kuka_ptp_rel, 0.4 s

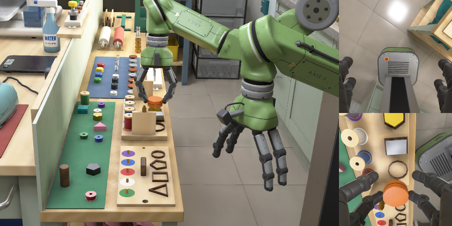R joints 59 -33 66 76 129 145 -79, 269 -460 112, 7 9 -99, -82 57 0, 51, tips 18 -33 146, 18 33 146, -18 26 147, -18 -27 147. L joints -27 -36 82 65 121 147 -122, 386 38 162, 0 0 -100, 0 -100 0, 126, tips 18 74 147, 18 -74 147, -18 -74 147, -18 74 147. Torso joints 763. Base. Camera 1023 626 636, -55 -74 -40, -81 58 4

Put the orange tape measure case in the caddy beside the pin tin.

R: PTP_REL {A1 0.73, A2 3.22, A3 -9.45, A4 0.47, A5 7.25, A6 -10.42, A7 3.41}
R: GRIP(50.9)
L: PTP_REL {A1 0.02, A2 -0.18, A3 0.02, A4 0.18, A5 0.03, A6 -0.02, A7 0.00}
